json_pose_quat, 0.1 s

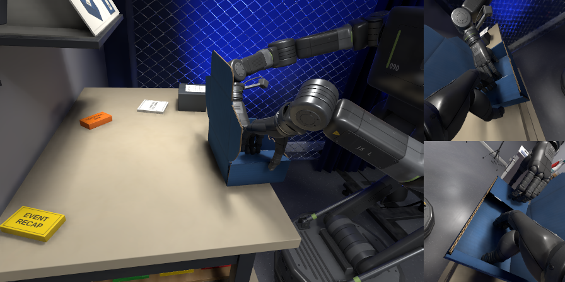R 544 -15 817, -2 1 -100, 1 100 1, 79, tips 15 -2 125, 21 90 126, 4 94 125, -12 95 121, -27 96 106. L 527 135 877, 2 -6 -100, -25 97 -6, 52, tips 15 -13 124, 21 -80 125, 4 -79 125, -13 -80 122, -27 -83 110. Base. Camera 780 648 1234, -19 -84 -50, -98 18 8
{"right": {"position": [0.544, -0.015, 0.817], "rotation": [0.011, -0.004, -1.000, -0.006], "gripper": 0.079, "thumb": [0.015, -0.002, 0.125], "index": [0.021, 0.090, 0.126], "middle": [0.004, 0.094, 0.125], "ring": [-0.012, 0.095, 0.121], "little": [-0.027, 0.096, 0.106]}, "left": {"position": [0.527, 0.135, 0.877], "rotation": [0.008, -0.127, 0.991, -0.032], "gripper": 0.052, "thumb": [0.015, -0.013, 0.124], "index": [0.021, -0.080, 0.125], "middle": [0.004, -0.079, 0.125], "ring": [-0.013, -0.080, 0.122], "little": [-0.027, -0.083, 0.110]}, "base": [0.000, 0.000, 0.000]}

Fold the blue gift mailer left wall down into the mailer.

{"right": {"position": [0.542, -0.017, 0.803], "rotation": [0.018, -0.003, -1.000, -0.007], "gripper": 0.064, "thumb": [0.015, 0.006, 0.126], "middle": [0.004, 0.093, 0.126], "little": [-0.027, 0.097, 0.106]}, "left": {"position": [0.533, 0.135, 0.868], "rotation": [0.002, -0.052, 0.997, -0.058], "gripper": 0.053, "middle": [0.003, -0.083, 0.127]}}
